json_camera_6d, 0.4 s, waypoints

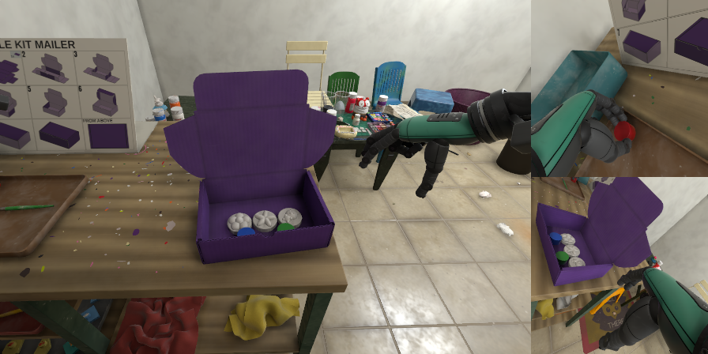R 227 -4 440, -13 71 69, -75 -53 40, 88, tips 15 -5 124, 24 98 126, 6 98 125, -10 40 66, -22 39 60. L -641 3 564, -1 77 64, 88 31 -35, 27, tips 15 -26 124, 24 -67 125, 6 -68 125, -10 -40 61, -21 -39 55. Base. Head -2 26. Camera 1204, 1 -77 -64
{"right": {"position": [0.227, -0.004, 0.440], "rotation": [-0.653, 0.467, -0.596, -0.747, -0.529, 0.403], "gripper": 0.088, "thumb": [0.015, -0.005, 0.124], "index": [0.024, 0.098, 0.126], "middle": [0.006, 0.098, 0.125], "ring": [-0.010, 0.040, 0.066], "little": [-0.022, 0.039, 0.060]}, "left": {"position": [-0.641, 0.003, 0.564], "rotation": [0.467, -0.558, 0.686, 0.884, 0.306, -0.353], "gripper": 0.027, "thumb": [0.015, -0.026, 0.124], "index": [0.024, -0.067, 0.125], "middle": [0.006, -0.068, 0.125], "ring": [-0.010, -0.040, 0.061], "little": [-0.021, -0.039, 0.055]}, "base": [0.000, 0.000, 0.000], "head": [-0.028, 0.449]}

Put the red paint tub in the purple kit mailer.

{"right": {"position": [0.227, -0.004, 0.440], "rotation": [-0.653, 0.467, -0.596, -0.747, -0.529, 0.403], "gripper": 0.088, "thumb": [0.015, -0.005, 0.125], "index": [0.024, 0.098, 0.126], "middle": [0.006, 0.098, 0.125], "ring": [-0.010, 0.040, 0.065], "little": [-0.021, 0.039, 0.059]}, "left": {"position": [-0.599, -0.027, 0.529], "rotation": [0.589, -0.510, 0.628, 0.808, 0.385, -0.446], "gripper": 0.012, "thumb": [0.015, -0.034, 0.123], "index": [0.023, -0.063, 0.124], "middle": [0.006, -0.064, 0.124], "ring": [-0.010, -0.041, 0.058], "little": [-0.020, -0.040, 0.053]}, "base": [0.000, 0.000, 0.000], "head": [-0.028, 0.449]}
